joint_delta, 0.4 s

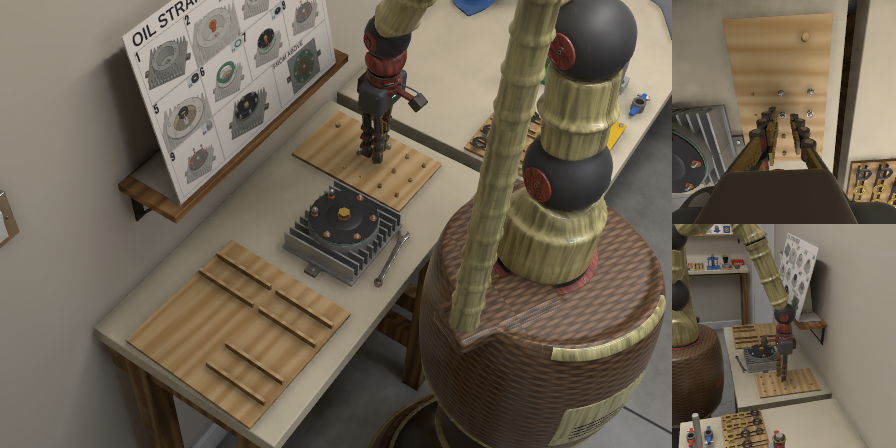R joints -7 7 47 102 0 23 -20, 467 52 51, 1 0 -100, 44 -90 0, 20. Torso joints 262. Camera -601 755 1329, 56 -32 -77, -47 -88 3

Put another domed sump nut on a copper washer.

R500516509491500483500500
